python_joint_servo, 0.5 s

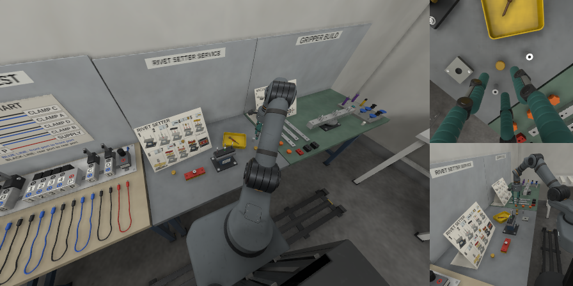R joints 44 -3 44 81 -17 64 31, 501 -391 146, 0 1 -100, 100 1 0, 43. Torso joints 792. Camera 12 138 823, 60 -26 -75, -40 -92 0
arm.servo_j([0.770, -0.058, 0.776, 1.420, -0.297, 1.122, 0.538])
arm.gripper.move(0.043)
torso.move(0.792)

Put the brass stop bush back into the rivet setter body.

arm.servo_j([0.815, -0.013, 1.090, 1.042, -0.319, 1.183, 0.430])
